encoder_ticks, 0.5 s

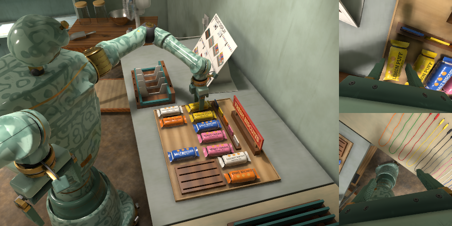R joints 141 57 -99 122 -102 125 -158, 370 -244 314, 0 0 -100, 0 -100 0, 110. L joints 121 84 -129 99 114 -86 82, 415 512 41, 1 0 -100, 69 -73 1, 56. Torso joints 275. Base. Camera 753 -400 838, -36 66 -66, 89 46 -3
3647,2702,927,3434,890,3471,248,110,3430,3009,585,3174,3344,1075,2985,56,275,0,0,2048

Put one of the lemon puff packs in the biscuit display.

3648,2702,928,3433,890,3472,247,110,3354,3011,654,3172,3332,1084,2983,56,275,0,0,2048
